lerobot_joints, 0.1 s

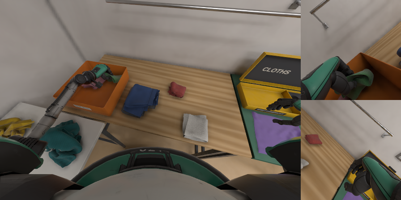R joints 35 137 -85 128 65 17 31, 265 -506 198, 25 0 -97, 97 -1 25, 35, tips 15 22 124, 21 72 126, 4 72 125, -12 72 122, -28 74 109. L joints 19 37 -17 82 73 -27 -38, 611 268 90, 47 -20 -86, -78 37 -51, 7, tips 15 -26 124, 21 -48 125, 2 -48 126, -13 -47 121, -28 -49 110. Torso joints 329. Base. Head 0 54. Camera 93 0 572, 54 0 -84, 0 -100 0
{"right_j1.pos": 35.2, "right_j2.pos": 137.0, "right_j3.pos": -84.8, "right_j4.pos": 128.2, "right_j5.pos": 64.8, "right_j6.pos": 17.2, "right_j7.pos": 30.6, "right_grip.pos": 36, "right_thumb_x.pos": 15.0, "right_thumb_y.pos": 21.8, "right_thumb_z.pos": 124.2, "right_index_x.pos": 20.7, "right_index_y.pos": 71.7, "right_index_z.pos": 125.7, "right_middle_x.pos": 4.0, "right_middle_y.pos": 71.6, "right_middle_z.pos": 125.1, "right_ring_x.pos": -12.2, "right_ring_y.pos": 72.0, "right_ring_z.pos": 121.9, "right_little_x.pos": -27.5, "right_little_y.pos": 74.4, "right_little_z.pos": 109.0, "left_j1.pos": 19.2, "left_j2.pos": 37.2, "left_j3.pos": -17.3, "left_j4.pos": 82.1, "left_j5.pos": 73.5, "left_j6.pos": -26.8, "left_j7.pos": -37.8, "left_grip.pos": 8, "left_thumb_x.pos": 14.7, "left_thumb_y.pos": -26.0, "left_thumb_z.pos": 123.9, "left_index_x.pos": 20.8, "left_index_y.pos": -48.4, "left_index_z.pos": 125.0, "left_middle_x.pos": 1.8, "left_middle_y.pos": -48.2, "left_middle_z.pos": 126.2, "left_ring_x.pos": -13.0, "left_ring_y.pos": -47.0, "left_ring_z.pos": 121.3, "left_little_x.pos": -27.8, "left_little_y.pos": -48.6, "left_little_z.pos": 109.6, "t1.pos": 328.9, "forward.pos": 0.0, "left.pos": 0.0, "turn_left.pos": 0.0, "pan.pos": 0.0, "tilt.pos": 54.3}

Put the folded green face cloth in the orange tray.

{"right_j1.pos": 35.2, "right_j2.pos": 137.0, "right_j3.pos": -84.8, "right_j4.pos": 128.2, "right_j5.pos": 64.8, "right_j6.pos": 17.2, "right_j7.pos": 30.5, "right_grip.pos": 37, "right_thumb_x.pos": 15.0, "right_thumb_y.pos": 21.5, "right_thumb_z.pos": 124.1, "right_index_x.pos": 20.8, "right_index_y.pos": 71.6, "right_index_z.pos": 125.7, "right_middle_x.pos": 4.0, "right_middle_y.pos": 72.2, "right_middle_z.pos": 124.9, "right_ring_x.pos": -12.2, "right_ring_y.pos": 72.2, "right_ring_z.pos": 122.0, "right_little_x.pos": -28.1, "right_little_y.pos": 73.7, "right_little_z.pos": 109.4, "left_j1.pos": 16.8, "left_j2.pos": 37.8, "left_j3.pos": -16.6, "left_j4.pos": 85.2, "left_j5.pos": 65.8, "left_j6.pos": -26.9, "left_j7.pos": -29.4, "left_grip.pos": 0, "left_thumb_x.pos": 17.9, "left_thumb_y.pos": -51.5, "left_thumb_z.pos": 116.2, "left_index_x.pos": 19.2, "left_index_y.pos": -33.3, "left_index_z.pos": 118.1, "left_middle_x.pos": 4.7, "left_middle_y.pos": -40.2, "left_middle_z.pos": 121.8, "left_ring_x.pos": -12.9, "left_ring_y.pos": -46.6, "left_ring_z.pos": 121.2, "left_little_x.pos": -27.8, "left_little_y.pos": -48.6, "left_little_z.pos": 109.5, "t1.pos": 328.9, "forward.pos": 0.0, "left.pos": -0.1, "turn_left.pos": 0.0, "pan.pos": 0.0, "tilt.pos": 54.3}
